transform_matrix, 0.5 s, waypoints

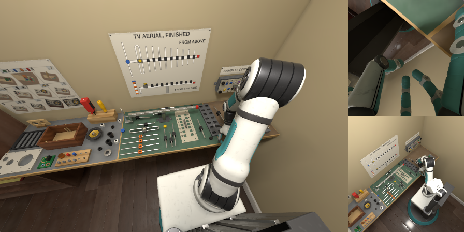R 269 -242 63, -53 4 -84, -32 -93 16, 26, tips 0 -21 147, 110 -36 131, 12 17 147, -12 17 146, -112 -37 129. Base. Camera 16 168 758, 63 -15 -77, -23 -97 0
matrix: 0.782 -0.320 -0.535 0.269 -0.356 -0.934 0.037 -0.242 -0.511 0.161 -0.844 0.063; gripper: 0.026; thumb: 0.000 -0.021 0.147; index: 0.110 -0.036 0.131; middle: 0.012 0.017 0.147; ring: -0.012 0.017 0.146; little: -0.112 -0.037 0.129
base: 0.000 0.000 0.000

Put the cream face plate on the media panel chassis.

matrix: 0.786 -0.321 -0.529 0.288 -0.356 -0.934 0.038 -0.242 -0.506 0.158 -0.848 0.063; thumb: 0.000 -0.022 0.147; index: 0.118 -0.039 0.123; middle: 0.013 0.018 0.147; ring: -0.012 0.017 0.147; little: -0.113 -0.037 0.129
